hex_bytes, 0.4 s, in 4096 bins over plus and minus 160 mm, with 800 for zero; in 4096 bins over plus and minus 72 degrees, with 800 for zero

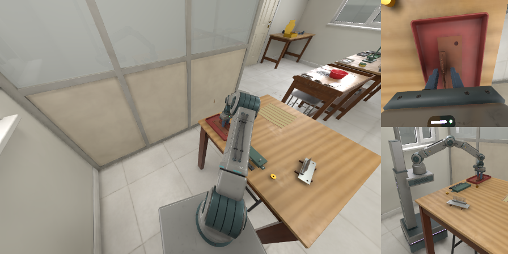R 275 710 722, 0 100 -1, -88 -1 -48, 30. Base. Camera 1514, 0 71 70, 100 0 0

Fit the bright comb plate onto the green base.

92F7934B78017FF855B3F800800800
